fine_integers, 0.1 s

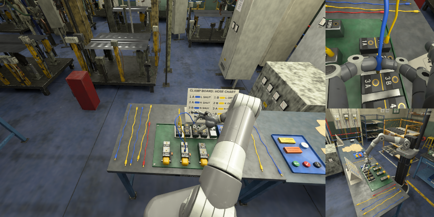R 632 -242 145, 41 73 -55, 89 -44 7, 5, tips 0 -17 157, 30 95 176, 0 12 159, -30 94 176. Base. Head -13 45. Camera 19 138 994, 69 -16 -71, -22 -97 0
63188,-24199,14544,-20395,-13246,-11567,530,0,-1702,15660,3034,9461,17616,0,1158,15899,-3034,9442,17584,0,0,0,-2253,7887

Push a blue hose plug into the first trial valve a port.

64777,-19200,13500,-19825,-12775,-12401,0,0,2,14657,3034,9453,17617,0,-1635,13905,-3034,9449,17578,-8,1,-2,-2253,7887
